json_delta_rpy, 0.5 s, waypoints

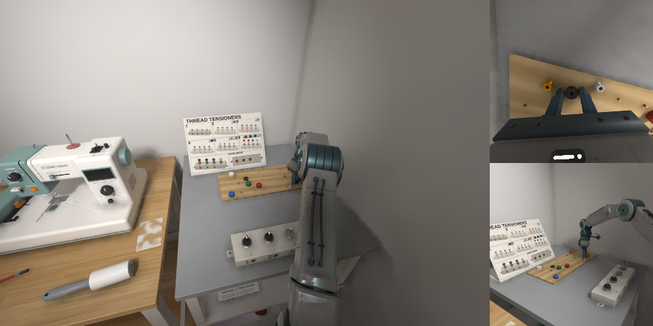R 647 -302 21, 1 1 -100, -32 95 1, 31. Base. Camera 9 128 633, 79 -20 -57, -25 -97 0

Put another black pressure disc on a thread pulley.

{"arm": {"position": {"x": -0.2, "y": 1.0, "z": 16.2}, "grip": 0.00}, "base": {"forward": 0.2, "left": 0.0, "turn_left": 0.0}}
